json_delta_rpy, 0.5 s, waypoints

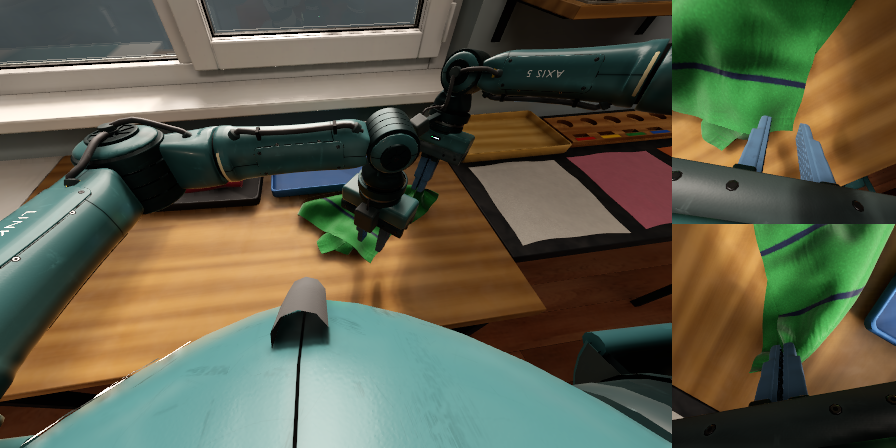R 482 -224 68, -19 17 -97, 70 71 -1, 2. L 367 -101 46, -1 0 -100, -68 -73 0, 29. Base. Head -6 52. Camera 104 -8 432, 62 -6 -78, -10 -99 0

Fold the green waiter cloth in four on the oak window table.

{"right": {"position": {"x": 0.0, "y": 0.1, "z": -0.1}, "grip": 0.00}, "left": {"position": {"x": -3.2, "y": -0.5, "z": -20.5}}, "head": {"pan": 0.0, "tilt": -0.1}}
